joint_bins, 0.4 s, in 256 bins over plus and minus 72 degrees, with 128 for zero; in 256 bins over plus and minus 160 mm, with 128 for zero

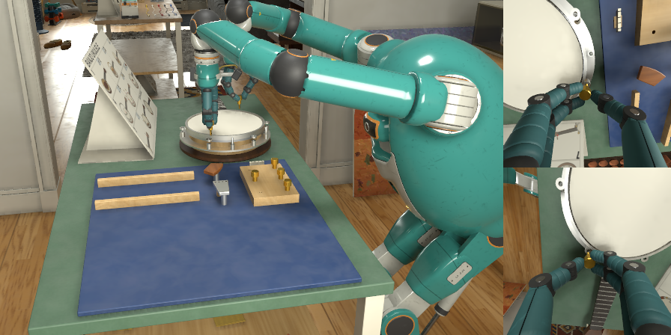R joints 107 80 -55 109 -76 104 -140, 477 -255 111, -1 0 -100, 96 30 -1, 8, tips 0 -12 145, 12 12 146, -12 13 146. L joints 128 28 -71 60 -83 101 146, 572 -41 111, -1 0 -100, 10 99 0, 8, tips 0 13 145, 12 -14 146, -12 -10 146. Torso joints 361. Base. Camera 601 1279 568, -9 -91 -41, -99 10 0

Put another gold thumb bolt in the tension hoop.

126 129 128 131 126 124 129 0 128 128 128 128 128 128 128 128 128 126 128 128 128 127 126 127 0 128 128 128 128 128 128 128 128 128 128 128 128 128
